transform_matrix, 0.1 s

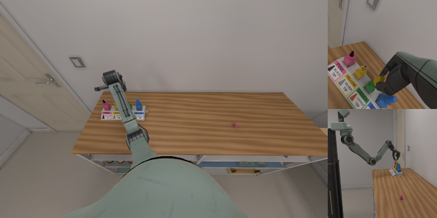R 661 363 201, -1 -1 -100, 94 35 -1, 9, tips 20 35 148, 21 72 150, 8 54 76, -13 51 68. Base. Head 5 50. Camera 106 7 758, 64 5 -77, 8 -100 0
matrix: -0.348 0.937 -0.008 0.661 0.937 0.348 -0.012 0.363 -0.008 -0.012 -1.000 0.201; gripper: 0.009; thumb: 0.020 0.035 0.148; index: 0.021 0.072 0.150; middle: 0.008 0.054 0.076; ring: -0.013 0.051 0.068
base: 0.000 0.000 0.000
head: 0.080 0.879

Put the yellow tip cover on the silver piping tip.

matrix: -0.381 0.925 0.000 0.670 0.925 0.381 -0.002 0.405 -0.002 -0.001 -1.000 0.200; gripper: 0.000; thumb: 0.021 0.045 0.146; index: 0.023 0.061 0.147
head: 0.082 0.880
